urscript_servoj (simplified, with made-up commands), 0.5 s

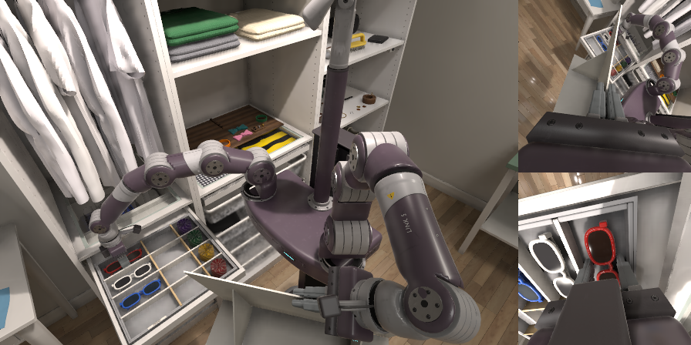R joints 23 65 14 52 0 49 -24, 547 -391 16, -1 1 -100, 2 -100 -1, 43. L joints 50 -9 31 81 -138 -105 -89, 329 286 461, 23 -72 -65, -70 -59 41, 7. Torso joints 805. Base. Camera 540 458 959, -47 -62 -63, -78 62 -4
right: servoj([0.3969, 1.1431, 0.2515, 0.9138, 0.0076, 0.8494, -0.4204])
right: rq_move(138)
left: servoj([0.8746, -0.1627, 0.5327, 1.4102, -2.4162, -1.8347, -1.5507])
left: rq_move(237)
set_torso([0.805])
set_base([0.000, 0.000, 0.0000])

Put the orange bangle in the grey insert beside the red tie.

right: servoj([0.4064, 0.8693, 0.3234, 1.1339, 0.0101, 0.8059, -0.3885])
left: servoj([0.8786, -0.1637, 0.5320, 1.4109, -2.4155, -1.8405, -1.5512])
left: rq_move(255)
